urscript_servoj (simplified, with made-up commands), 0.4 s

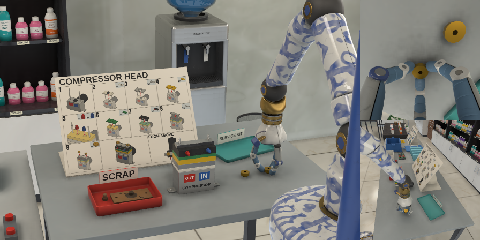R joints 19 37 6 112 -8 31 2, 477 -106 16, 0 -1 -100, 99 -17 0, 22, tips 0 -19 147, 17 10 147, -17 10 147. Torso joints 539. Base. Camera -753 1001 797, 79 -50 -36, -54 -84 1
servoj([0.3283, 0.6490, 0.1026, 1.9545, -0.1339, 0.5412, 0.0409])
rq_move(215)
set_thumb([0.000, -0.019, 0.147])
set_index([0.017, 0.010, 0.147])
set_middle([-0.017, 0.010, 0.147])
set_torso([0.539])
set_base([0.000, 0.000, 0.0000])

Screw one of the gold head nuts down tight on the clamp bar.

servoj([0.3294, 0.6398, 0.1041, 1.9549, -0.1323, 0.5498, 0.0397])
rq_move(245)
set_thumb([0.000, -0.008, 0.141])
set_index([0.004, 0.002, 0.139])
set_middle([-0.004, 0.003, 0.139])
set_base([0.000, 0.000, -0.0002])
